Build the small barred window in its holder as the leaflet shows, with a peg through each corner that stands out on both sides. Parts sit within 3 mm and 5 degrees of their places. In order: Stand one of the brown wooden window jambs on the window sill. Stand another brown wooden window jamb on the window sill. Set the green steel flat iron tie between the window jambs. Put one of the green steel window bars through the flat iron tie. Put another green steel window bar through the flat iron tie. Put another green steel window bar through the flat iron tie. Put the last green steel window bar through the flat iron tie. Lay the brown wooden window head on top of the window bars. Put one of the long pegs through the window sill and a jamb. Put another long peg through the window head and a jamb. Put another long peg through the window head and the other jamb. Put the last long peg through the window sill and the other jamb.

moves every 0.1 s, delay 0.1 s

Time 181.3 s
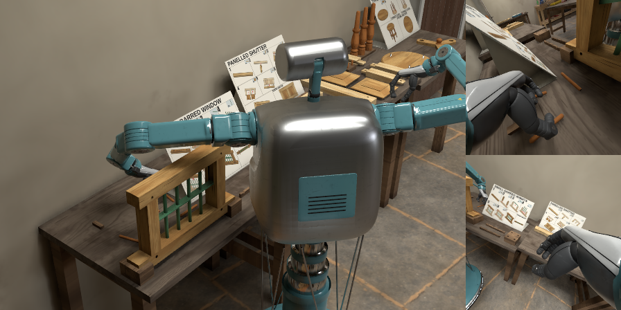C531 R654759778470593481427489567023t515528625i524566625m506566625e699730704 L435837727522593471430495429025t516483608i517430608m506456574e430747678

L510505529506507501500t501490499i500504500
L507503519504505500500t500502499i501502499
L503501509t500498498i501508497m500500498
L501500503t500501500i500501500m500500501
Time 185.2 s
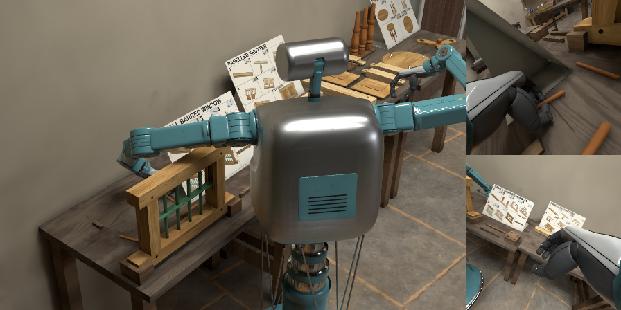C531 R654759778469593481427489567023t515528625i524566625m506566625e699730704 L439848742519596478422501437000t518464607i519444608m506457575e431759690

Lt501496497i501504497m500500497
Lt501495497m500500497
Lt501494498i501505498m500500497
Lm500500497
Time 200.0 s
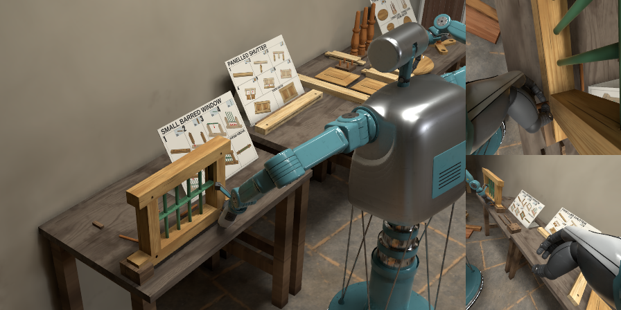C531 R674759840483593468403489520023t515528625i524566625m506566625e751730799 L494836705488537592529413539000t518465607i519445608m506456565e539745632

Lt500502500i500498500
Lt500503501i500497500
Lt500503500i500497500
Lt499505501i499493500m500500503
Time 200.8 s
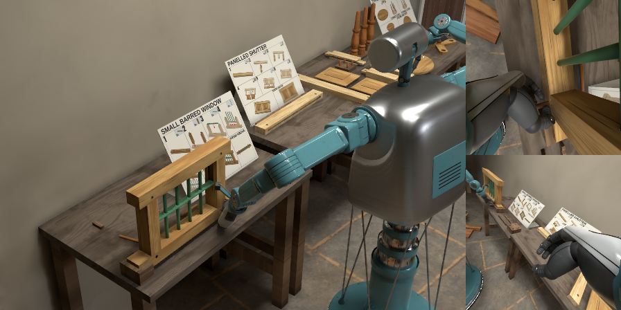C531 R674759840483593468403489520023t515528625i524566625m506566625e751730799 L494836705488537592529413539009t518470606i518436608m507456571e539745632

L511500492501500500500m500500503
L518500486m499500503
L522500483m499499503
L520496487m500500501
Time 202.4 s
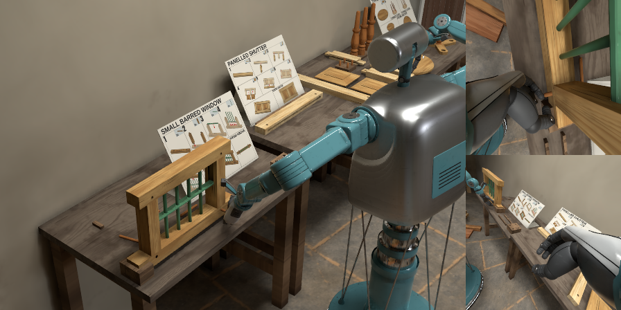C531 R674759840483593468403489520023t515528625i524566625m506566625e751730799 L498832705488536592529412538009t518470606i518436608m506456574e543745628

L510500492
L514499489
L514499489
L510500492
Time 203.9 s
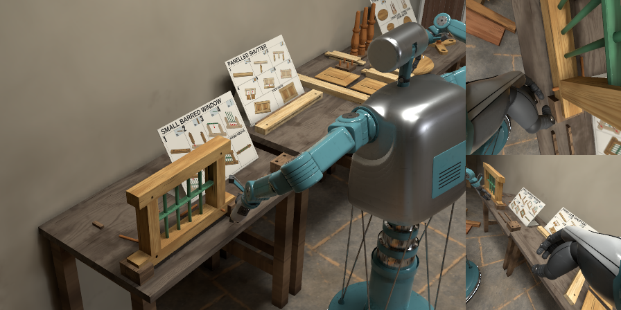C531 R674758839486596474402491519023t515528625i524566625m506566625e751729798 L505826701490538592534414539009t518470606i518436608m506456574e550742622

R500492493516497494500 L505446506497510509500
R500491493517497493500 L506444506497511510500
R500492492518497493500 L507444506496511511500e523484490
R500492492518497493500 L507444507496511512500e523488491
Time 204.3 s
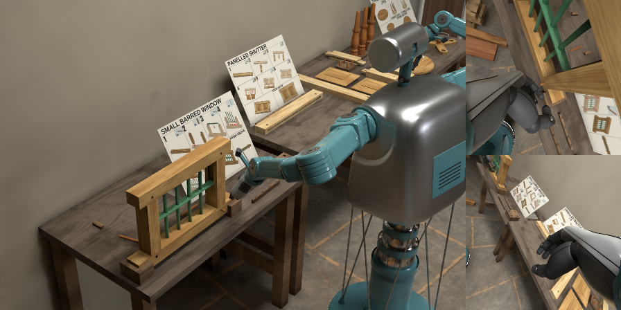C531 R675755837496600497401496513023t515528625i524566625m506566625e753726794 L507803703497542591551423538009t518470606i518436608m506456574e559733617

R500492492517496493500 L508445508496512512500e520489493
R499493492516495492500 L508448508496513513500e517490495
R498493492515494490500 L508453508496514513500e513493496
R497494492514493489500 L509458508496514513500e510496497
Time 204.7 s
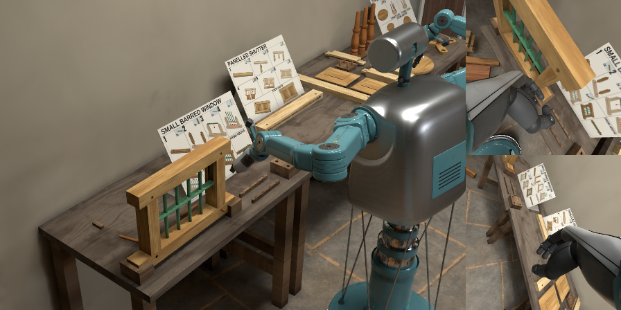C531 R675752835506597522400504507023t515528625i524566625m506566625e754723789 L511781706504548587570436532009t518470606i518436608m506456574e567728614

R495496492512491488500 L508464509495513514500
R495497492509490487500 L508469509495513514500
R495498493505488487500 L508474508496513513500
R495498494500486489500 L508477507496513512500
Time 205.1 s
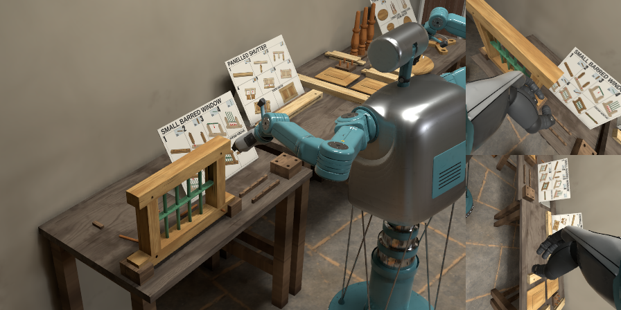C531 R674750832519590539402522496023t515528625i524566625m506566625e752721793 L515767709510556582586454521009t518470606i518436608m506456574e570727613

R496500496494486493500 L507482506496511511500
R498501498488487496500 L506487506497508508500
R499502500485488498500 L504492504499505506500
R499503500484489500500 L502496502499504504500
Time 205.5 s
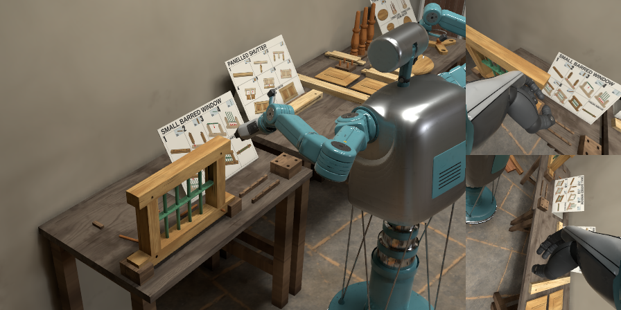C531 R672750831520592533408529475023t515528625i524566625m506566625e747721801 L518760712513562577594467511009t518470606i518436608m506456574e571727613

R499503500484489500500 L501498501
R499503501484490500500
R499503501484490500500
R499503501484490501500
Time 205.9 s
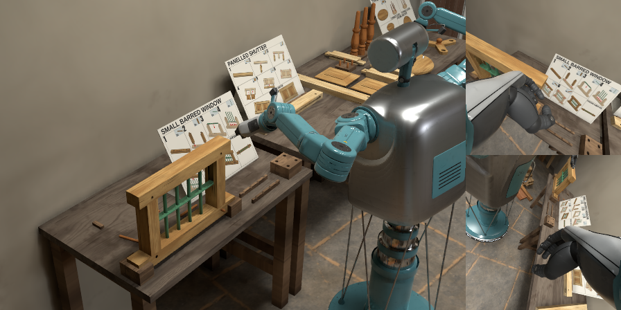C531 R672751830517598514413521455023t515528625i524566625m506566625e743720805 L518759712513563576595470509009t518470606i518436608m506456574e571727613

R499503501484489501500
R498504501484489500500
R498504501484490500500
R498504501485490500500
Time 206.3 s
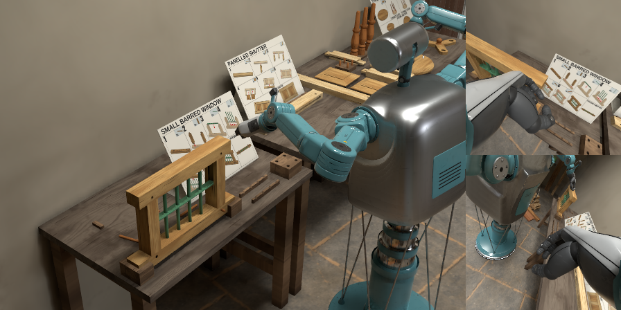C531 R671753829515599493422508438023t515528625i524566625m506566625e738716809 L518759712513563577595470509009t518470606i518436608m506456574e571727613

R499503500487492500500
R499503500490494500500
R500502500494496500500
R500501500496497500500
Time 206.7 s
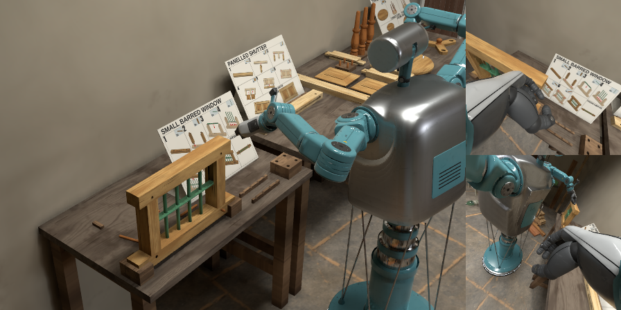C531 R671754829517596478429496430023t515528625i524566625m506566625e731713813 L518760712513563577595470509009t518470606i518436608m506456574e571727613

hold
hold
hold
R501498500 L500498499e501496500
R501491499e503500501 L500491499e504481500
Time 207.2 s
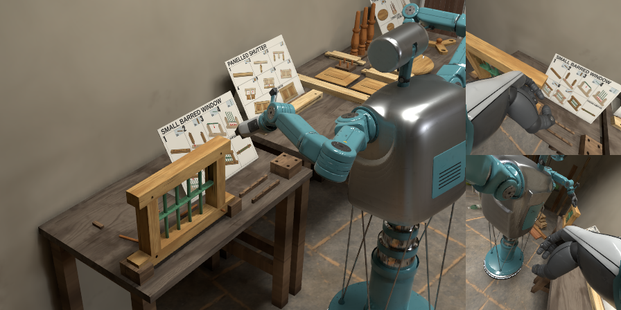C531 R671754829517596476430495429023t515528625i524566625m506566625e730712814 L518760712513563577595470509009t518470606i518436608m506456574e571727613

R501482499e504497502 L501481499501500500500e505468500
R501475499e502488501 L501475500e503463500
R500474500e500481500 L500474500e501465500
R499477500e499480499 L499477500e499467501
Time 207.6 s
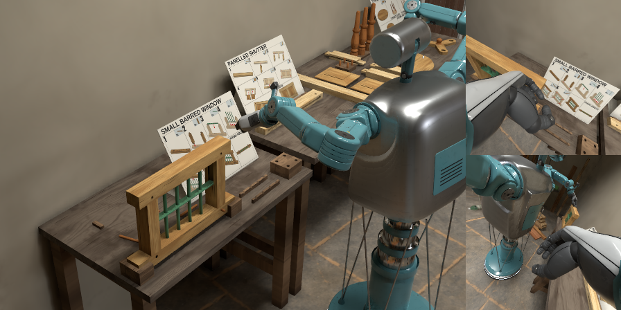C531 R671747829517596476430495429023t515528625i524566625m506566625e730710815 L519753712513562577595470508009t518470606i518436608m506456574e572716613

R499482501e499480499 L499481501e498469501
R499488501e499482500 L500488501e497471501
Re500491501 Le498482502
L500500500499500500500
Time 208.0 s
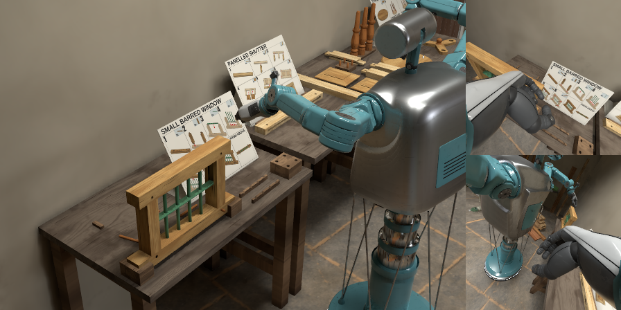C531 R671739829517596476430495429023t515528625i524566625m506566625e730702815 L518745712513562577595470508009t518470606i518436608m506456574e572703613

R500501501
hold
hold
hold
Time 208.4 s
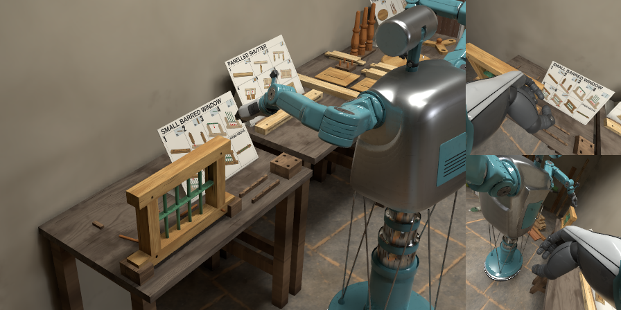C531 R671739829517596476430495429023t515528625i524566625m506566625e730701815 L518745712513563576595470509009t518470606i518436608m506456574e571701614

B502503503
B506508510
L498501500 B510515519
B514521527
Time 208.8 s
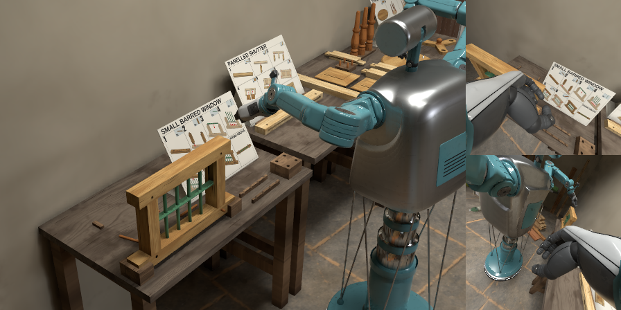C531 R668739829517596476431495428023t515528625i524566625m506566625e727701816 L517744710512563577595470510009t518470606i518436608m506456574e571701612

B519527535
B523533543
B526539550
B528544556
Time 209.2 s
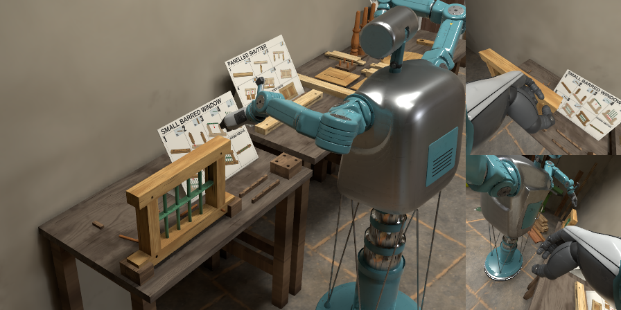C531 R641739829520596478439495421023t515528625i524566625m506566625e701701821 L503744695504563577593470520009t518470606i518436608m506456574e567701603

B531549561
B533552566
B535555570
B536557573
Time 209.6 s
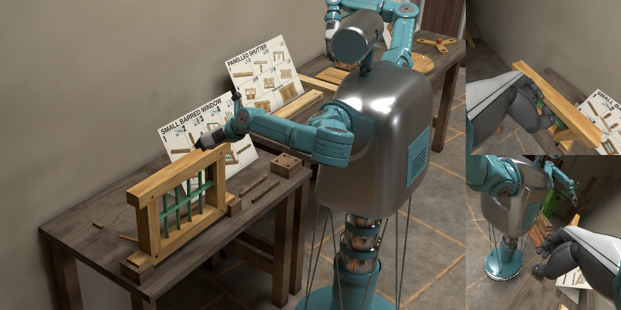C531 R594739821523596482454495411023t515528625i524566625m506566625e655701825 L483745663490563577588470536009t518470606i518436608m506456574e563701585

B537559574
B537560575
B537560575
B536558574
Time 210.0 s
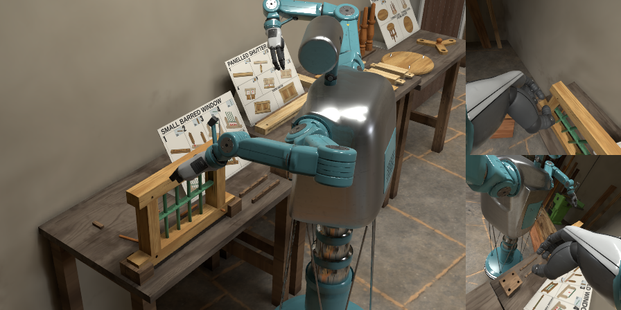C531 R540739799527596488475495403023t515528625i524566625m506566625e598701817 L467745621473563573578470555009t518470606i518436608m506456574e563701563

B535556572
B534554569
B533551565
B531547560
